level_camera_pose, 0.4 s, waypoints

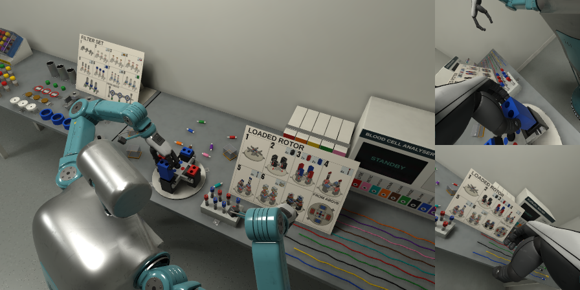R 160 780 401, 0 100 0, 71 0 71, 51, tips 15 14 124, 21 79 125, 4 80 125. L -199 917 744, 0 100 1, -89 0 45, 39, tips 15 -20 124, 21 -74 125, 4 -74 125. Base. Camera 1092, 0 74 68, 100 0 0
R540695350500600500571500571051t500500500i500500500m500500500 L450729436500600501411500545039t500500500i500500500m500500500 B500500500

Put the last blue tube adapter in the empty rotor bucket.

L450736436501600500411501546024t501481496i500513497m500507498
